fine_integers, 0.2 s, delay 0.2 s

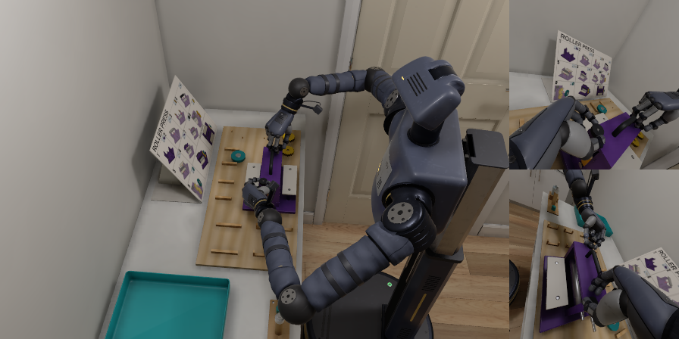R 451 -255 965, 0 1 -100, 52 85 1, 17, tips 26 39 120, 24 70 125, 6 71 125, -10 40 64, -21 40 57. L 482 -81 956, -20 -89 -42, -97 23 -1, 10, tips 18 -30 124, 17 -65 125, 7 -45 63, -10 -43 56, -22 -42 51. Base. Camera 294 947 2147, 14 -67 -73, -98 -20 0
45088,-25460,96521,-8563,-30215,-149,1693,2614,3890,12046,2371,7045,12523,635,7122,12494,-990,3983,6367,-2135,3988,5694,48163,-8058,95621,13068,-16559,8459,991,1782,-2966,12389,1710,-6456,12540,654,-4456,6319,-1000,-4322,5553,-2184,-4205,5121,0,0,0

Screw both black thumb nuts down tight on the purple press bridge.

45304,-26072,96172,-8545,-30226,-40,4026,1351,1879,12420,2389,7161,12533,643,7308,12489,-990,4034,6602,-2136,3977,5865,48203,-8108,95567,13055,-16598,8410,0,1888,-5353,11492,2012,-3844,11535,656,-4465,6321,-1014,-4354,5529,-2140,-4183,5144,-4,0,-9
